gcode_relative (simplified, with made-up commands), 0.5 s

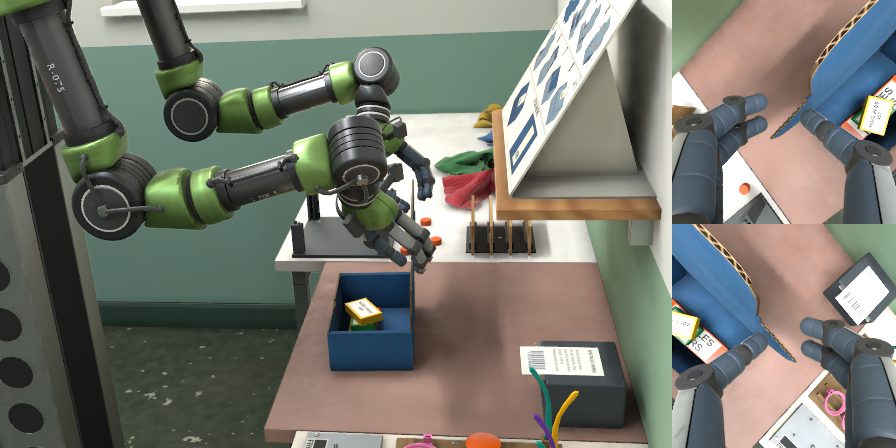R 555 -125 210, 50 24 -83, 73 -64 25, 29, tips 0 -24 145, 12 23 147, -12 23 147. L 555 126 210, 50 -25 -83, -72 -64 -25, 29, tips 0 24 145, 12 -23 147, -12 -22 146. Base. Camera 600 -1322 776, -12 91 -39, 99 10 -7

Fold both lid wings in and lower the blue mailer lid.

T1 G91 G1 X0.8 Y1.9 Z-39.1 A3.8 B1.8 C-5.9 S29.5
T2 G91 G1 X0.0 Y0.5 Z-40.7 A-1.3 B0.9 C3.4 S29.3
